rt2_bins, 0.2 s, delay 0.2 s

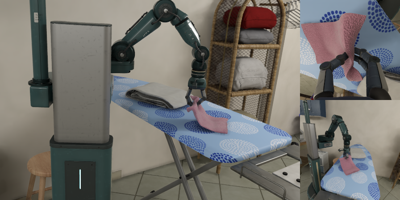R 94 -462 992, 0 0 -100, 30 95 0, 5, tips 0 -9 119, 10 12 123, -10 10 122. Camera -1167 -163 1385, 95 -8 -29, -6 -100 6

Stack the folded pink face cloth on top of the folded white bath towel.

0 126 121 145 128 128 128 255 128 128 128 128 128 128 128 128 128
